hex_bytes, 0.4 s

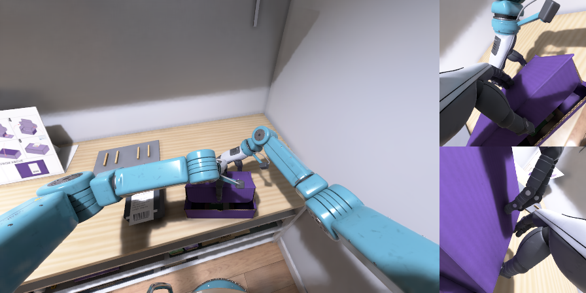R 33 561 400, -8 100 1, -100 -8 5, 74, tips 13 2 124, 20 92 125, 4 92 125. L 6 498 300, 7 99 -11, -15 -10 -98, 87, tips 16 6 124, 21 -96 125, 4 -96 125. Base. Head 0 46. Camera 1428, 0 72 70, 100 0 0

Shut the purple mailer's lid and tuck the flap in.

80080080080080080036C80E7F37FF80F7FD7FF8008008008048558BAA197E582441B8047F77FE800800800800800800800800800800800
